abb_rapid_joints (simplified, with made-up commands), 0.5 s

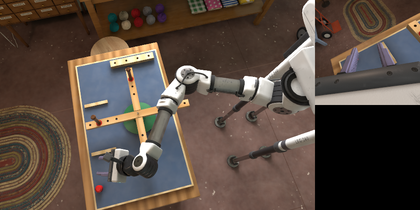R joints 32 85 -81 90 -144 82 73, 954 77 184, 75 -21 -63, -28 -96 -1, 46. Torso joints 637. Base. Camera 756 177 1062, -7 -31 -95, -97 22 0
MoveAbsJ [31.5,85.3,-81.3,89.7,-143.6,82.4,73.3], v10, fine, tool0;
g_MoveTo 45.6;
Set_torso [636.5];
Set_base [0.0,0.0,0.0];

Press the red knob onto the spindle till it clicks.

MoveAbsJ [11.2,84.2,-89.3,64.5,-145.9,82.7,86.3], v300, fine, tool0;
